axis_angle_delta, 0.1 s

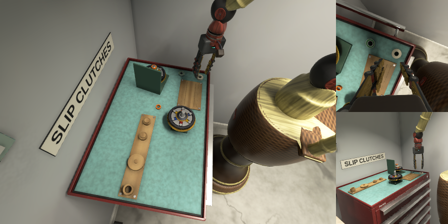R 445 -52 76, 0 1 -100, -84 -54 0, 46. Camera 452 542 609, 11 -51 -85, -94 -33 8

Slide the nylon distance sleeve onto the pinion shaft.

position: -0.1 -2.9 -2.0; rotation: -0.25 -0.07 -0.97 2.6
